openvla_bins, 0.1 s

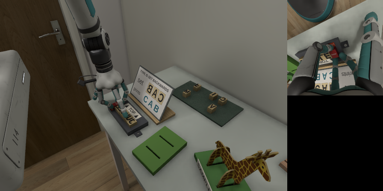R -113 28 701, 16 82 55, 68 -50 54, 27, tips 0 -22 146, 102 -33 138, 12 16 145, -13 19 147, -100 -32 140. Base. Camera 482, -7 -79 -61

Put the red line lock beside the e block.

128 128 128 128 128 128 38 128 127 129 128 128 128 128 128 128 127 129 129 128 128 128 128 128 128
